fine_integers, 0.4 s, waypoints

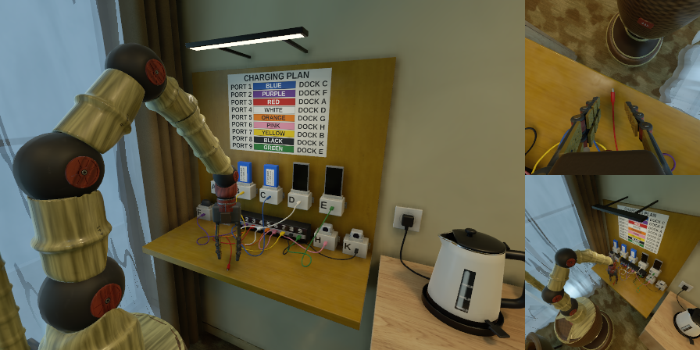R 488 -3 53, -6 -4 -100, -45 89 -1, 50. Base. Camera -181 -457 552, 87 42 -26, 43 -90 0
48761,-317,5259,7052,-29934,351,4969,0,0,0

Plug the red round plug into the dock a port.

48902,-460,5287,7091,-29941,346,4969,1,-74,0
